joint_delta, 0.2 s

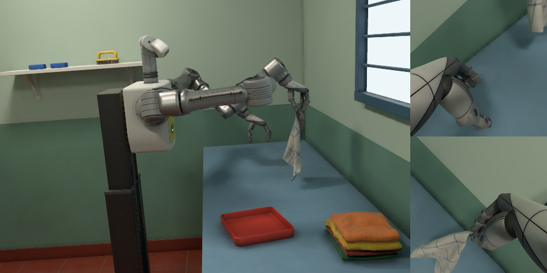R joints 92 26 -70 92 57 -79 71, 705 113 1166, 5 1 -100, 96 27 5, 0, tips 18 44 133, 25 59 135, 7 62 135, -11 55 131. L joints 51 95 -81 128 34 -40 75, 550 416 962, 0 0 -100, -100 4 0, 73, tips 11 -6 134, 25 -95 136, 7 -95 135, -11 -96 131. Torso joints 766. Base. Camera 312 -1725 1482, -2 98 -22, 100 1 -7

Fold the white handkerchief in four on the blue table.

R496494498452483534469501t500509497i499495498m500498499r500500500 L501501500500501500500501t500500500i500500500m500500500r500500500 B500500500
